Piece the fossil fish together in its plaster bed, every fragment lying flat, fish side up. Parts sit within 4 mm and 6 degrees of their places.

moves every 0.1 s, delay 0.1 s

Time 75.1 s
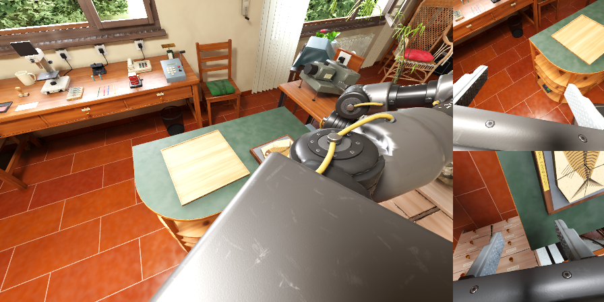C549 R597639362519595524464484592073e625538317 L365553263506559580591530471110e366541154 E448549

hold
R500500500
hold
hold
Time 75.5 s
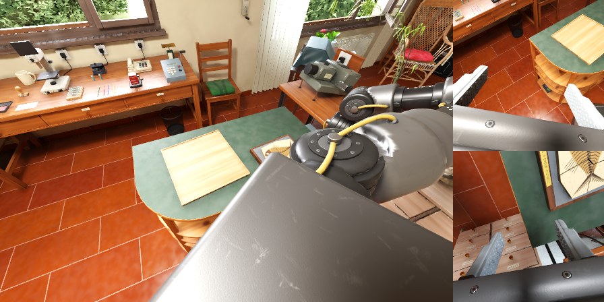C549 R599639361519595525464484592073e626538314 L365553263506560580591530471110e366541153 E448549

hold
hold
hold
hold
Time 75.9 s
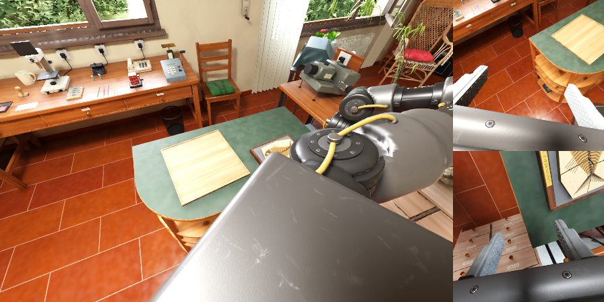C549 R599639361519595525464484592073e626538314 L365553263506560580591530471110e366541153 E448549

hold
hold
